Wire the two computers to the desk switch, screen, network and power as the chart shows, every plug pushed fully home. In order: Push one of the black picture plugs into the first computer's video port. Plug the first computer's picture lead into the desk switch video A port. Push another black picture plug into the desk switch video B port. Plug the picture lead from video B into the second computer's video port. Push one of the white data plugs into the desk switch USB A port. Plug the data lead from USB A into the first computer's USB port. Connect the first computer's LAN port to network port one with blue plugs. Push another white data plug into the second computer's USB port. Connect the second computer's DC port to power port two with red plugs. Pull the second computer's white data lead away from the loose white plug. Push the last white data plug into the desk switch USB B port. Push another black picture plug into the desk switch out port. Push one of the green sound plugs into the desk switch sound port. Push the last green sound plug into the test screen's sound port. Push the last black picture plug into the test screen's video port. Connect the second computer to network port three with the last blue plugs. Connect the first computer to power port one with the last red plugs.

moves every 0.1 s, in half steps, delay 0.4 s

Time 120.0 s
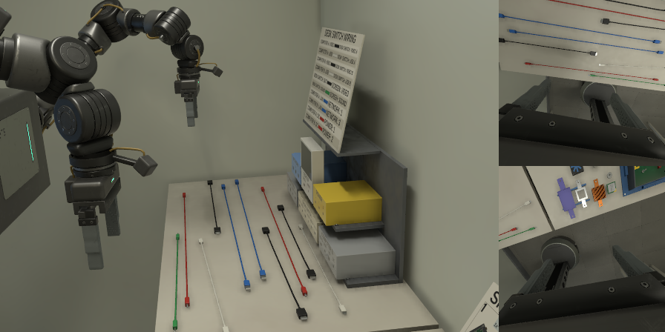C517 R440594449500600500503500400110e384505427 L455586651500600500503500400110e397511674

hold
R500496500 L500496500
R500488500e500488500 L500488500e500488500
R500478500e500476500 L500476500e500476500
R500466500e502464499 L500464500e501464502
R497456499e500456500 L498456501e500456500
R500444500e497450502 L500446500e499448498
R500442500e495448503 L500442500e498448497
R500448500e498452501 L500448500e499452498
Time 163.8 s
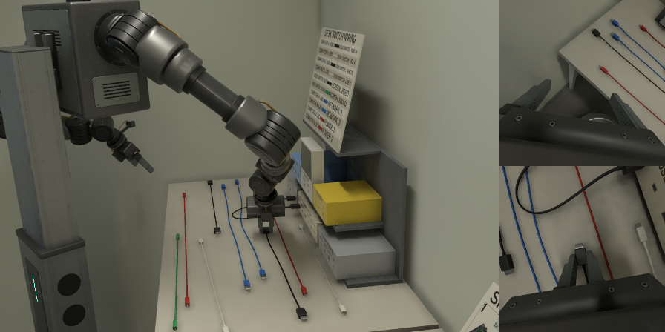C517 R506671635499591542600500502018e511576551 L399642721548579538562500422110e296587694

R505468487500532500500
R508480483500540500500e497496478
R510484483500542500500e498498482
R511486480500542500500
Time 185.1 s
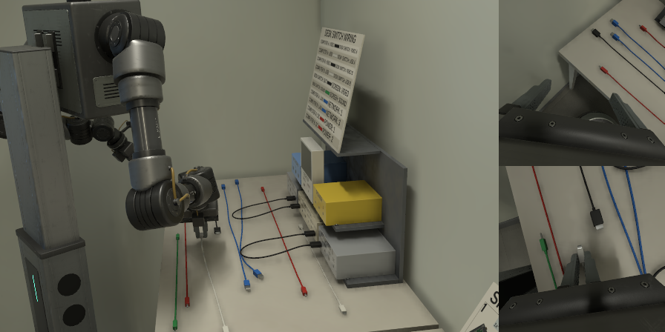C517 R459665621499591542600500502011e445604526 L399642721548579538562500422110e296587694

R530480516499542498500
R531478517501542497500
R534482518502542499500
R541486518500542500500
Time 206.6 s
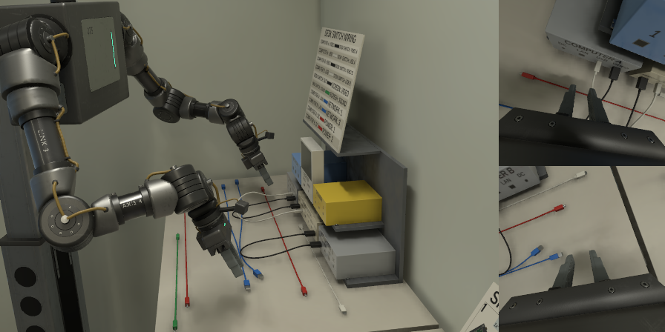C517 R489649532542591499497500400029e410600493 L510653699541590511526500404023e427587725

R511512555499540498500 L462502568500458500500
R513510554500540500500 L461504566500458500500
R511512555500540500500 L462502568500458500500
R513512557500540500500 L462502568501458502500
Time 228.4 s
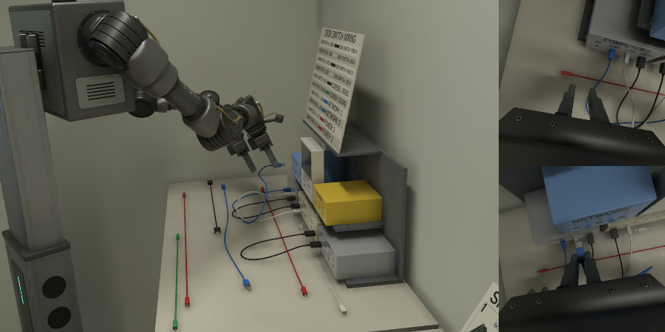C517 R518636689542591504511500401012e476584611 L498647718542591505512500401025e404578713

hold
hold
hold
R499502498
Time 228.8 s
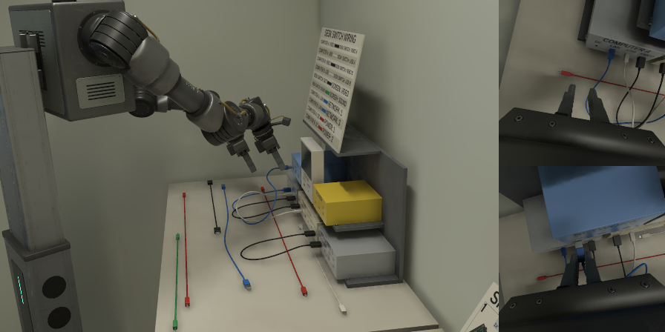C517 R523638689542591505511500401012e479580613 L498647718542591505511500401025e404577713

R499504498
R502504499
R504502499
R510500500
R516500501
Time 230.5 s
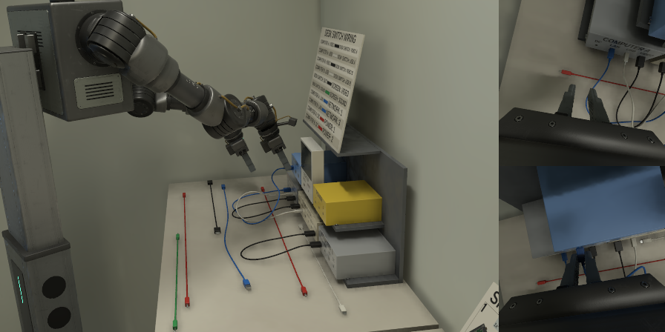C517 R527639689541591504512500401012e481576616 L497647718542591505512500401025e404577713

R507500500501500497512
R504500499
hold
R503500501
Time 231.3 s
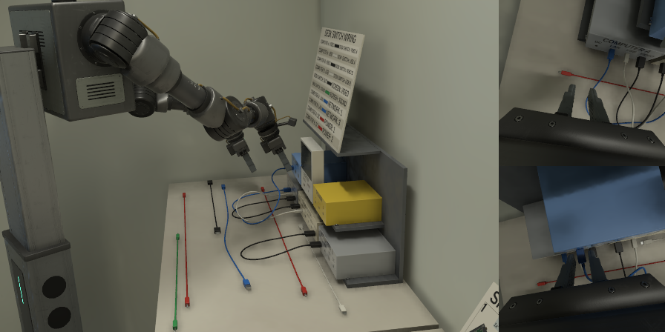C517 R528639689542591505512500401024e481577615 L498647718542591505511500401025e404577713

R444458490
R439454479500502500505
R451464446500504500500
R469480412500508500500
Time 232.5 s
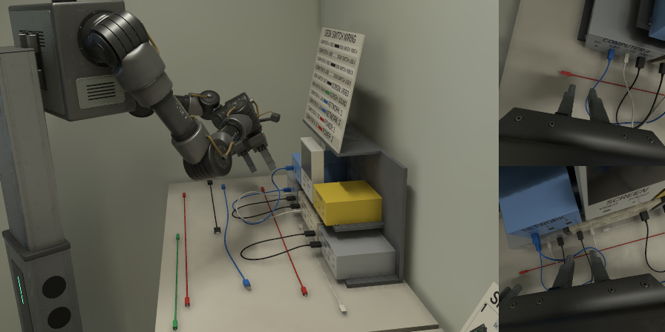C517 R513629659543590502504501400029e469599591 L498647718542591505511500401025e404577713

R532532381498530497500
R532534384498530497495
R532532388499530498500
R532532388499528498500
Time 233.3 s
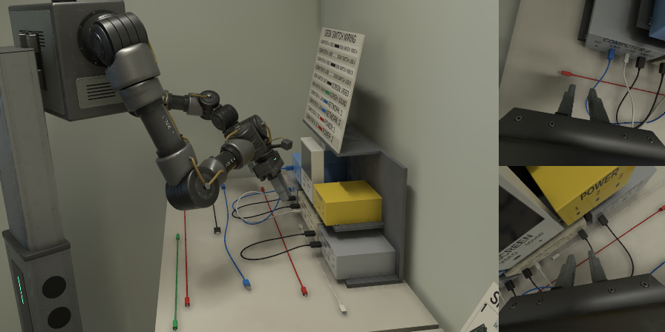C517 R523638613543589487470501405024e462607558 L498647718542591505511500401025e404577713

R532532391498528497500
R532530391498528497500
R530528392499528498500
R528528393499528498500
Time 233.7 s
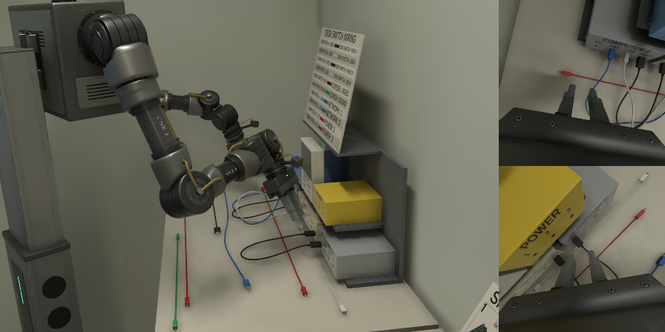C517 R529644591541589478452500412024e461606544 L498647718542591505511500401025e404577713

R527528394499530498500
R525526398498530497500
R524522401496532498500
R522518405497532499500
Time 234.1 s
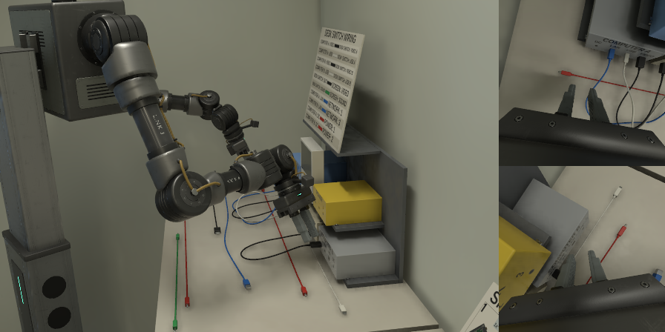C517 R535650570537588470436500423024e460603534 L498647718542591505511500401025e404577713

R519516414499530498500
R515514419498530497500
R513514428496526498500
R512512433497524499505
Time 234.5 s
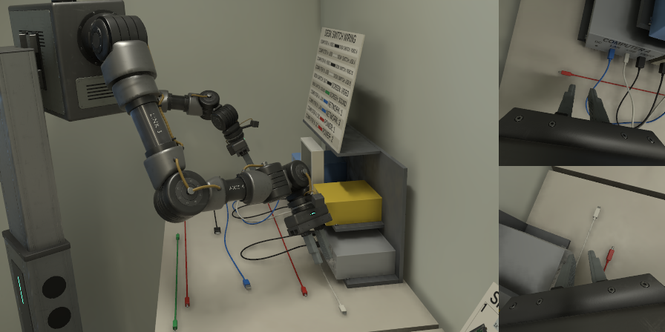C517 R541656550531587461422500438024e460601527 L498647718542591505511500401025e404577713

R511512439497522499500
R511508446499520498500
R506506467499512498500
R503502486500506500500
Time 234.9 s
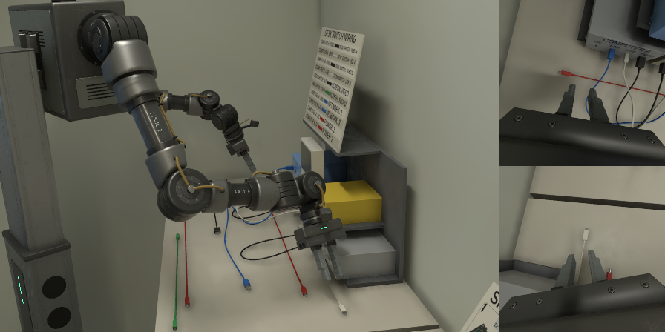C517 R544659534523586455411500454024e462599525 L498647718542591505511500401025e404577713

hold
hold
hold
hold
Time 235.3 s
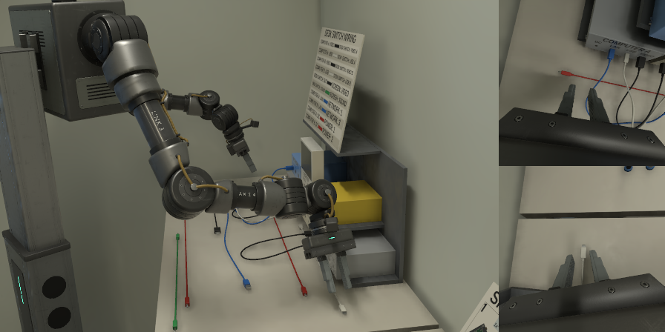C517 R546660525519586452406500465029e464598525 L498647718542591505511500401025e404577713

hold
R501514494507500503500e502502503
R503530491515500504500e504504512
R503540491516500506500e504506517
R503538493512500504500
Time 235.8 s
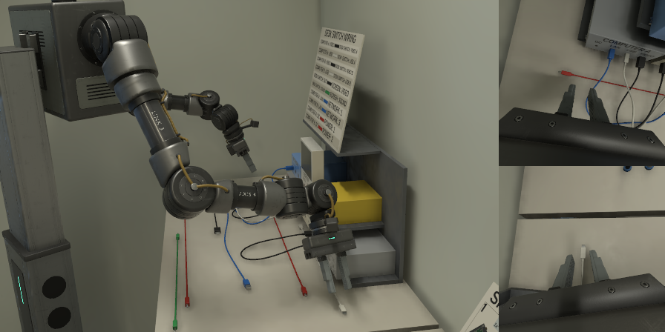C517 R546660525518586452406500465029e464598525 L498647718542591505512500401025e404577713

R501534497
R500528500503500501500
R500516500
hold
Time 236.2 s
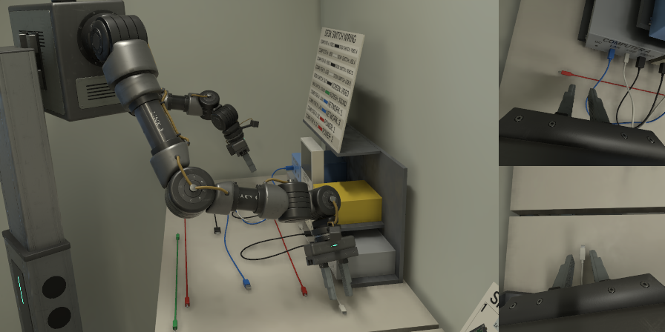C517 R546665524516589458406500465029e465598527 L498647718542591505512500401025e404577713

hold
R500502500500500500470
hold
hold
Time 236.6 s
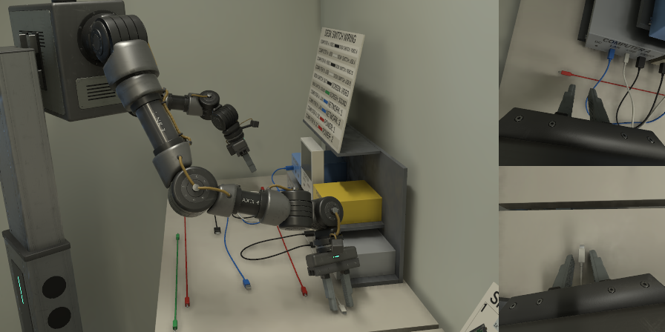C517 R546671523515591461406500465029e466599528 L498647718542591505512500401025e404578713

hold
hold
hold
R500500500
R496484501500498500500
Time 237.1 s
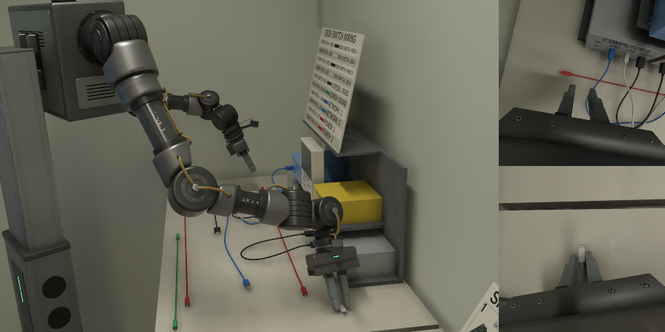C517 R546671523515591461406500465011e466599529 L498647718542591505511500401025e404578713

R485466503500494500500
R470454513500484500500
R458456524500474500500
R452462533500466500500
R450468537498462501500
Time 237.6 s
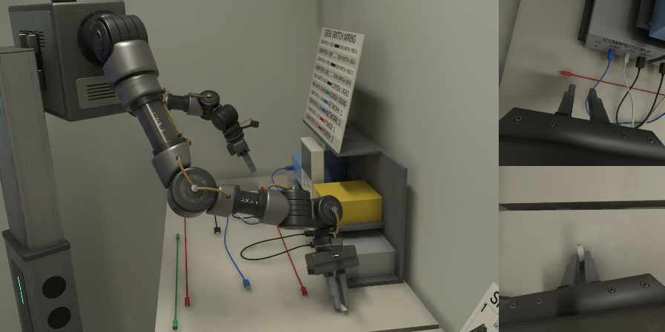C517 R546669523515591461407500464011e466599528 L498647718542591505512500401025e404578713

R452474540498460501500
R456476542500460500500
R461480546500460500500
R467486552500460500500
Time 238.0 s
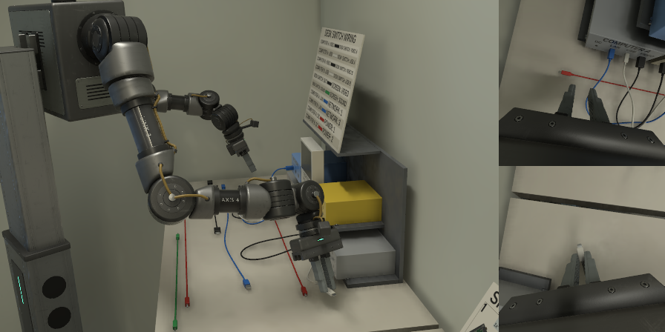C517 R538661528522591464415501448011e455602526 L498647718542591505511500401025e404578713

R478490559500460500500
R485496563500460500500
R490498567500460500500e500500500
R493500568500460500500e507498500
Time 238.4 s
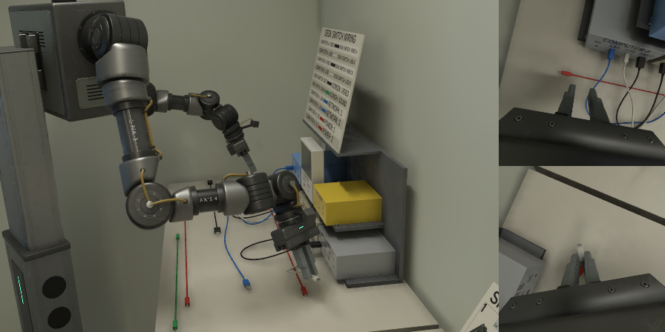C517 R530656537531591471432500427011e443604525 L498647718542591505511500401025e404577713

R494500569501460502500e508500504
R493500571501462502500e509500506
R494500569500460500500e513500505
R496500568500460500500e515502504
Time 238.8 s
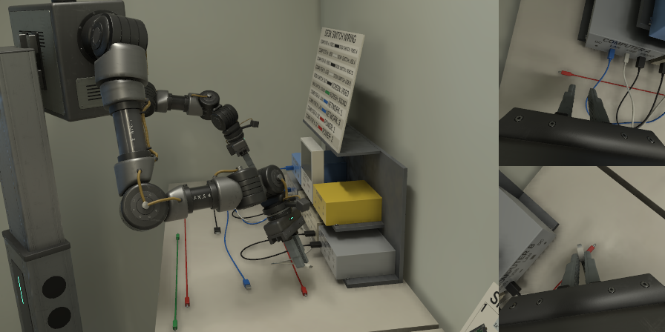C517 R527655549538590480454500411011e440605524 L498647718542591505512500401025e404578713

R499502569500460500500e518502509
R502502569503462501500e526498509
R514512566501464502500e538494506
R527520557500468500500e548490503
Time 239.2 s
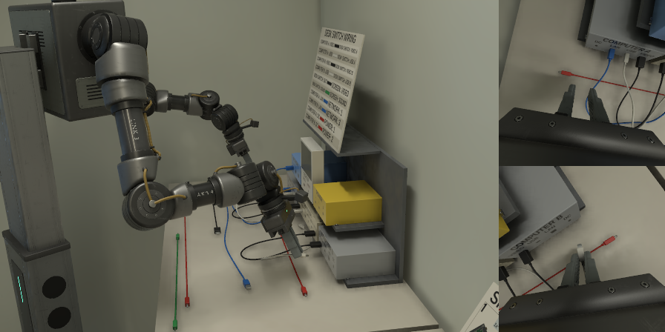C517 R525655563542591491480499402011e442604524 L498647718542591505511500401025e404577713

R539530539500480500500e553488503
R544532518
R546526507
R537516504
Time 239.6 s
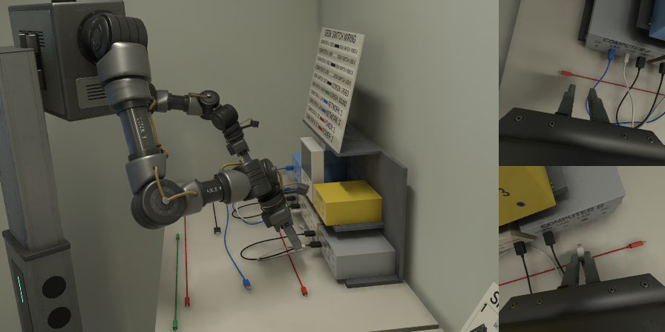C517 R527657576542591502505500400011e448604526 L498647718542591505512500401025e404577713

R521506502
hold
hold
R499500498
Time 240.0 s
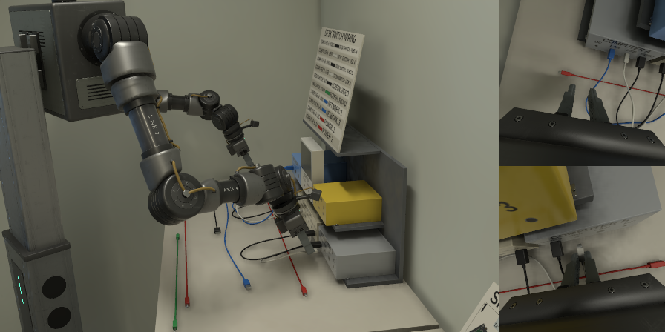C517 R535662580542591505511500401011e457602527 L498647718542591505512500401025e404578713

hold
hold
hold
R498500501
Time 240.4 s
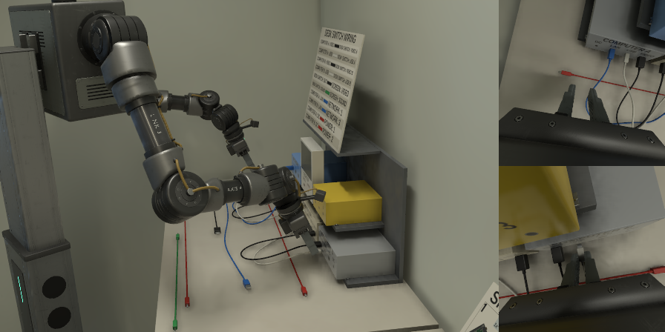C517 R537663580542591505511500401011e459601528 L498647718542591505512500401025e404578713

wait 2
R497500499
R496500501
R498500501
R504500502
R511500502
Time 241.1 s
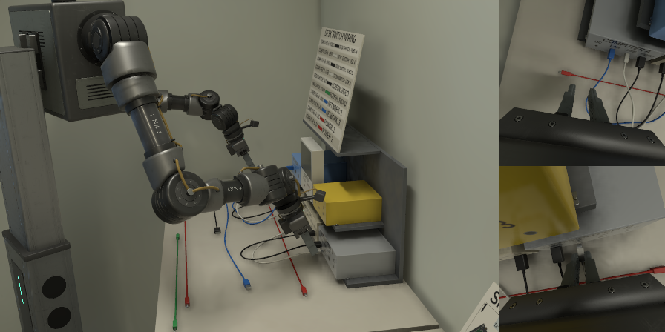C517 R537663580542591505511500401011e459601528 L498647718542591505512500401025e404578713

R516500501
R517500500
R518500502
R523500501
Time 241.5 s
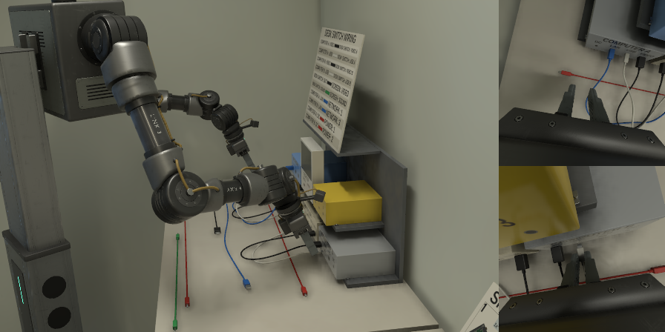C517 R537663581542591505511500401011e459601528 L498647718542591505511500401025e404578713

R526500502502500499500
R526500502
R518500502
R513500501
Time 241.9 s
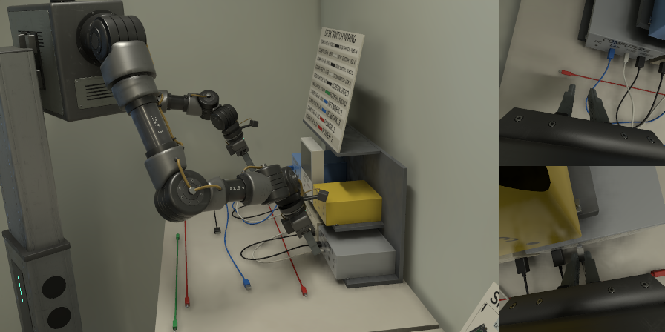C517 R539663581541591504512500401011e461601529 L497647718542591505511500401025e404578713

R506500501
hold
R506500501
hold
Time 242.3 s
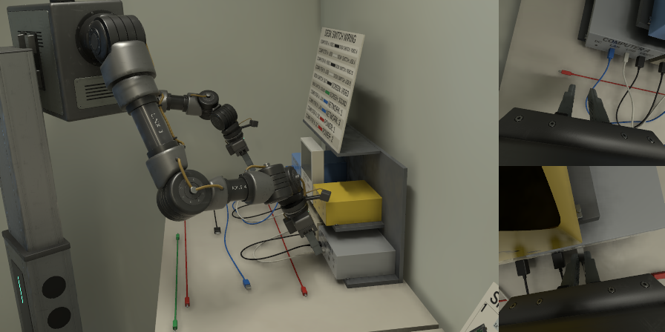C517 R540663581540591505512500401011e462601531 L497647718542591505511500401025e404578713

R506500501
hold
R504500502500500500512
R503500501
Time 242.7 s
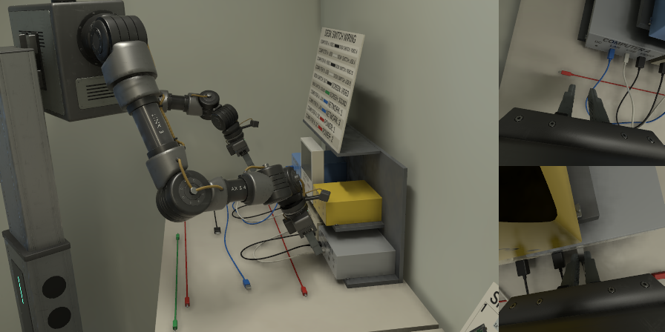C517 R540663581541591505512500401011e461601530 L498647718542591505512500401025e404578713

hold
R497500499
hold
hold
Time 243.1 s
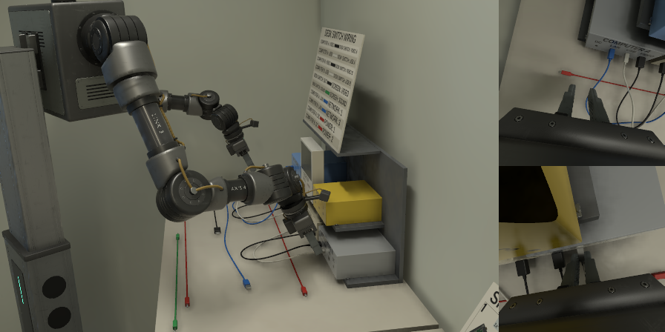C517 R540663581541591505512500401018e461601530 L498647718542591505512500401025e404578713

R490494500
R476482497
R461470496
R451460495
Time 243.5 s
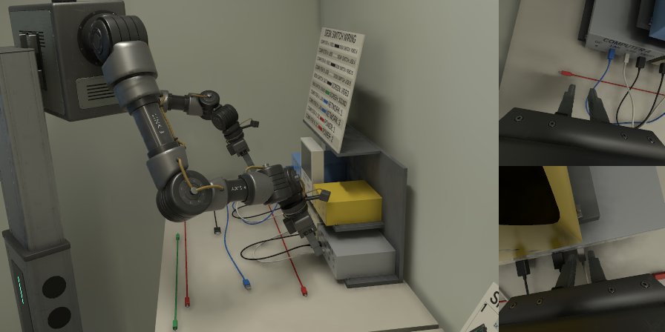C517 R540663581541591505512500401023e461601530 L498647718542591505512500401025e404578713

R442458494
R436460495
R432468493e437522514
R432478493e437518511
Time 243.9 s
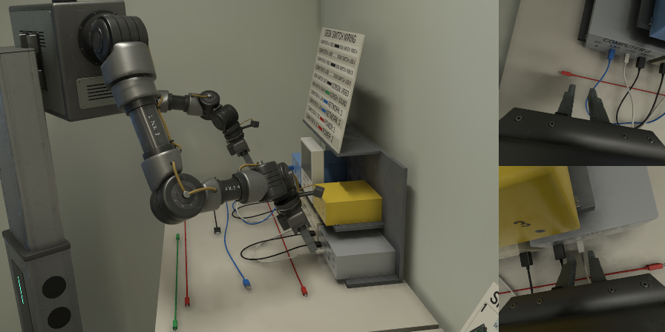C517 R535659580541591505512500401023e457602529 L498647718542591505512500401025e404578713

R448488492e450512508
R471496496500500500500e468508510
hold
hold
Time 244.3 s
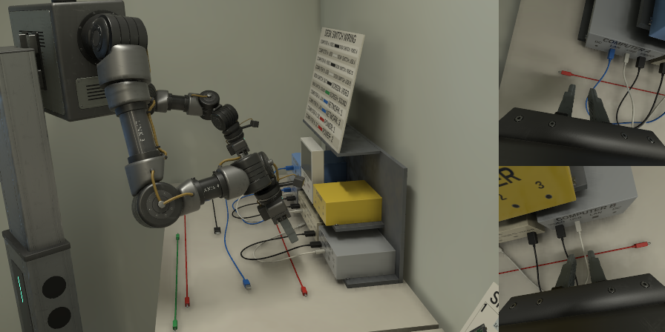C517 R522651579542591505512500401023e445607532 L498647718542591505512500401025e404577713

hold
hold
hold
L498500501
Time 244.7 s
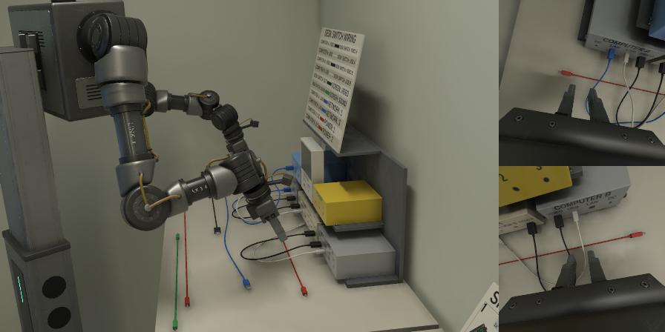C517 R517650578542591505512500401023e439608533 L498647718542591505511500401025e404577713

L497500502 B500500499
R499500496 L495500503 B500500497
R498500494500502500500 L495500503500498500500 B501500495
R496500491 L494500502 B501500493
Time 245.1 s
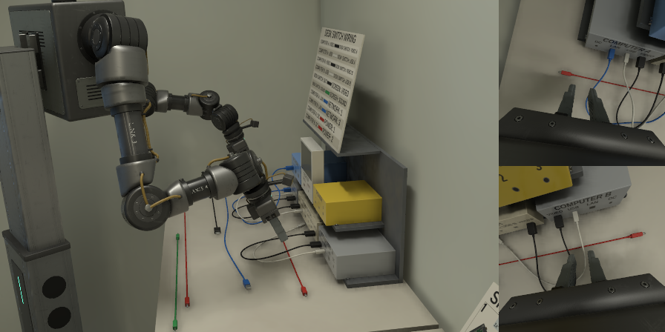C517 R517650578542591505512500401023e439608533 L498647718542591505511500401025e404577713

R499500491500502500500 L492500503 B502500491
R499500491 L488500508500498500500 B502500489
R499500491500502500500 L485500513500496500500 B502500488
R497500492 L480500516500496500500 B502500487
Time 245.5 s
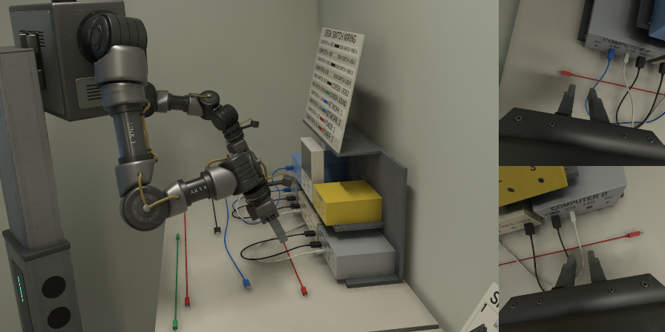C517 R516651576542591505510500401023e438608532 L498647718542591505511500401025e404578713

R497498492500502500500 L475500517500496500500 B502500485
R497498492 L475500520500494500500 B502500483
R498500494500502500500 L474500523500494500500 B502500482
R498500494 L470500523500494500500 B503500481
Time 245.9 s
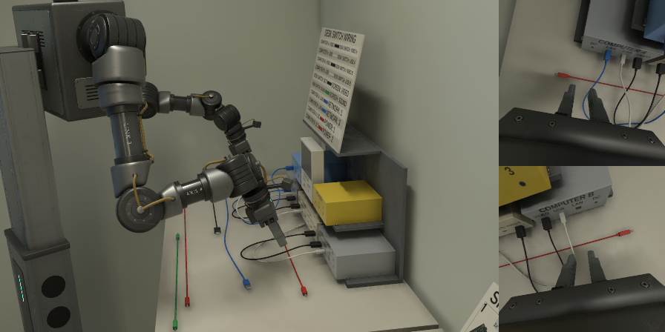C517 R516651570542591503506500400023e436608530 L500647716542591504510500401025e406579714

R498500494 L467500525500494500500 B503500480
R498500494 L464500529500492500500 B503500479
R497500495500502500500 L462500533500492500500 B504500478
R497500495 L459500533500492500500 B504500477
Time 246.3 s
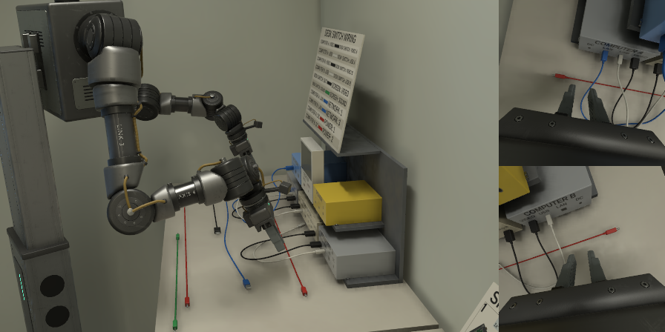C517 R514650563542591500500500400023e432608528 L501647714542591504509500400025e407581716

R499500496 L461500534500490500500 B504500476
R499500496 L459502536500490500500 B503500475
R499500496 L457500537500490500500e460506527 B504500475
R498500497 L454500539500490500500 B504500475
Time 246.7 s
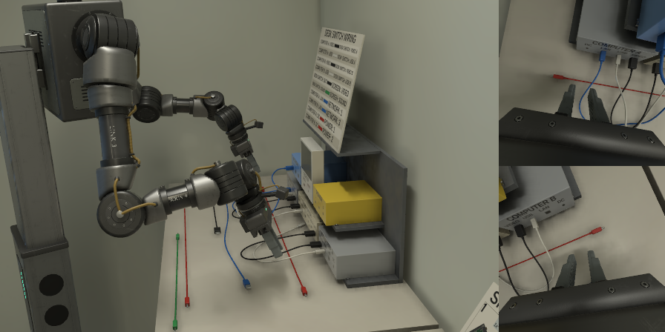C517 R512650554542591497493500400023e428608525 L501647714542591503508500400025e408584718

R499500498500502500500 L452500540500490500500 B504500474
R499500498 L452502540498490501500 B504500474
L453500542500490500500 B504500474
L452500543500490500500 B504500474
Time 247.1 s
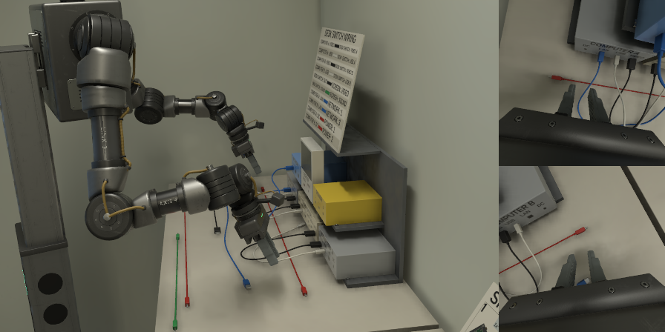C517 R510651545542591494486500401023e423608522 L502647713542590503508500400025e409586722

L453500542500490500500 B504500474
L452500543500490500500 B504500474
L452500543500490500500 B504500474
L452502540500490500500 B504500475
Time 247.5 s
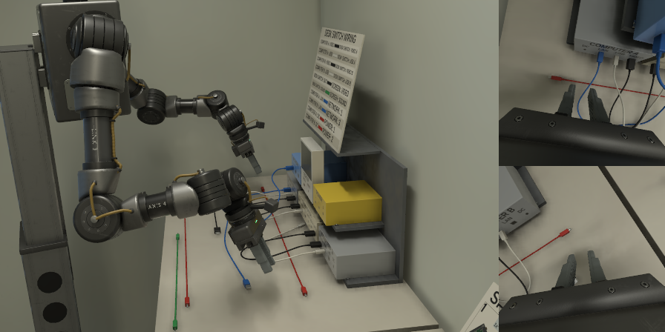C517 R506651535541591491478500402023e418608520 L503647712542591503507500400025e411587725

L454500539500490500500 B504500476
R501500502 L455500541501488502500 B503500476
R502500503 L455500541501490502500 B503500477
R502498503500498500500 L457500539500490500500 B503500478
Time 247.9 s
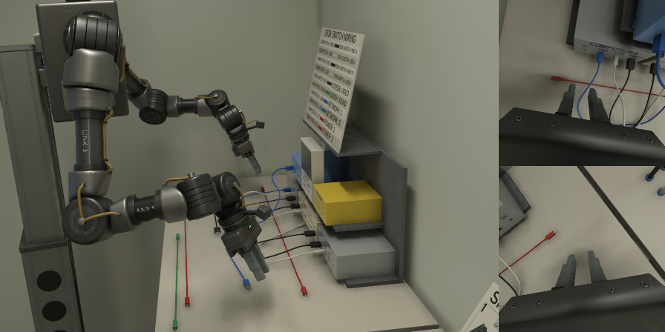C517 R502651527540591488471500404023e413608518 L503647713543590503507500400025e412588729

R502498503 L458500538500490500500 B503500480
R503500505 L459502536500490500500 B503500480
R503500505 L461500534500492500500 B503500481
R502500503 L464500532500492500500 B503500483
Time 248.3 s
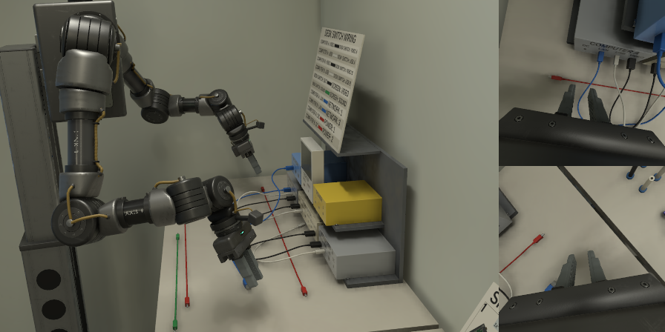C517 R498651520540591485465500407023e409608516 L502647713542591503507500400025e413588732

R503500505500498500500 L467500530500492500500 B503500485
R505500507 L469500529500492500500 B502500486
R506500505 L471500525500494500500 B502500487
R503500505 L474500525500494500500 B502500489
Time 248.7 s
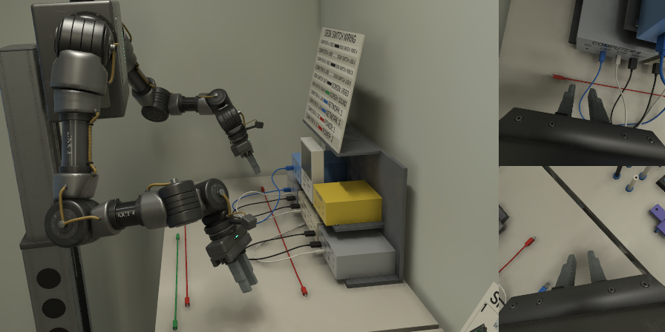C517 R495650515539591484460500408023e406608516 L501647714542591504508500400025e413587735

R503500505500498500500 L476500521e479486519 B502500491
R506500505 L479500519500496500500 B501500492
R507500507500498500500 L483500517500496500500 B501500494
R505500507500498500500 L486500515 B500500496
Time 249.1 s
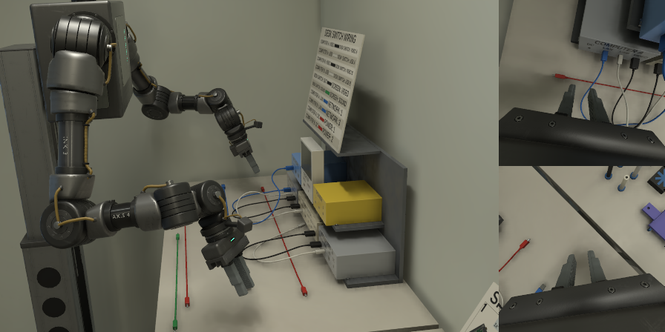C517 R493651511538591482457500410023e404608515 L501647715542591504509500400025e413586738

R506498508 L489498512500498500500 B500500498
R505498507500498500500 L491500508500498500500
R506500505 L493500505
R505502504 L495500503500498500500
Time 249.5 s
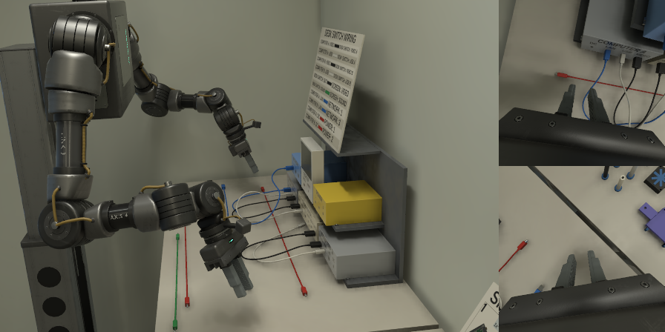C517 R493651511538591482457500410023e403608515 L499647716542591504510500401025e413584740

L497500502
hold
hold
R518504519500512500505
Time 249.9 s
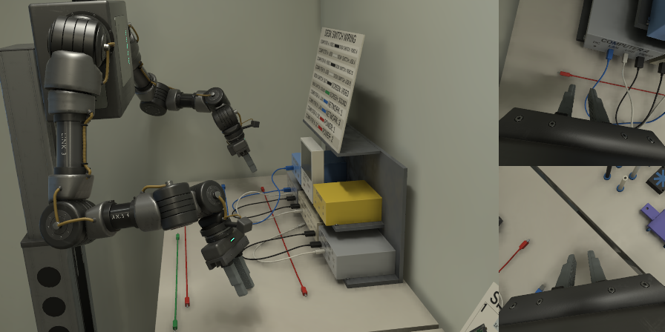C517 R494650511538591482458500409023e404608515 L498647717542591505511500401025e411583741

R538510537500524500500
R553514556500534500500
R559514561500538500500 L502500499
R561512565500540500500
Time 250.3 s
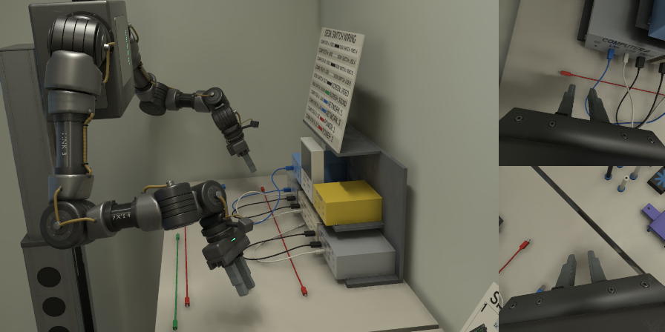C517 R494651512538591482457500410023e404608515 L498647718542591505511500401025e411583742

R561508565500542500500
R561506565500542500500
R561508567502540499500
R560514566502540499500
